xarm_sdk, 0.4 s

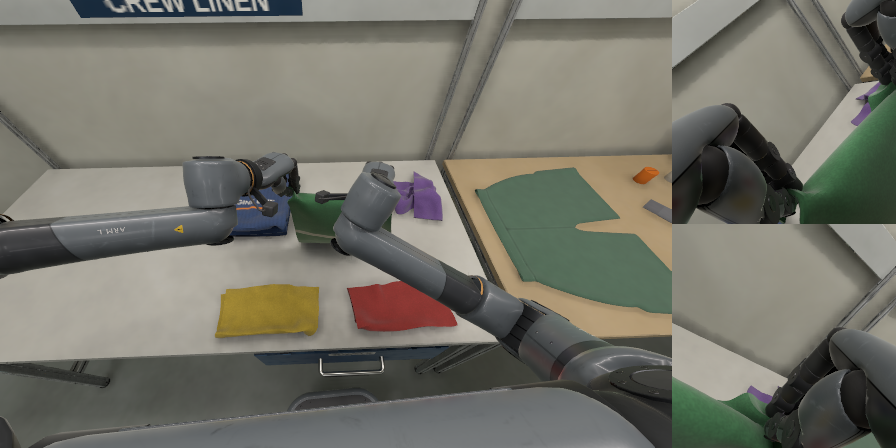R 547 -125 1102, 31 -10 -95, 88 -34 33, 0, tips 18 37 123, 24 51 125, 6 53 126, -13 48 121. L 556 59 1122, 27 -17 -95, -81 50 -32, 0, tips 12 -40 123, 24 -51 125, 6 -56 127, -13 -48 122. Base. Head -5 52. Camera 124 -7 1536, 61 -5 -79, -9 -100 0
right.set_servo_cartesian([547.2, -125.2, 1101.5, 161.0, -0.8, 69.1])
right.set_gripper_position(0)
right.move_thumb(17.9, 36.5, 123.4)
right.move_index(23.8, 51.4, 125.2)
right.move_middle(5.6, 53.2, 126.1)
right.move_ring(-12.6, 48.0, 121.0)
left.set_servo_cartesian([555.8, 58.7, 1121.9, -161.5, -0.2, -121.9])
left.set_gripper_position(0)
left.move_thumb(11.6, -40.2, 122.9)
left.move_index(23.8, -50.7, 125.0)
left.move_middle(5.6, -56.3, 127.0)
left.move_ring(-12.6, -47.9, 121.5)
base.move(0.0, 0.0, 0.0)
head.move(-4.9, 52.1)

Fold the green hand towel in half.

right.set_servo_cartesian([543.3, -124.8, 1099.5, 161.7, -0.4, 69.0])
right.move_thumb(23.1, 76.9, 101.1)
right.move_index(21.9, 24.5, 111.5)
right.move_middle(5.6, 37.3, 117.0)
right.move_ring(-12.8, 48.0, 120.9)
left.set_servo_cartesian([551.8, 59.2, 1119.7, -162.4, -0.3, -121.9])
left.move_thumb(22.5, -79.9, 100.2)
left.move_index(21.9, -24.6, 111.3)
left.move_middle(5.6, -39.1, 118.0)
left.move_ring(-13.1, -48.0, 120.9)
base.move(0.2, 0.0, 0.0)
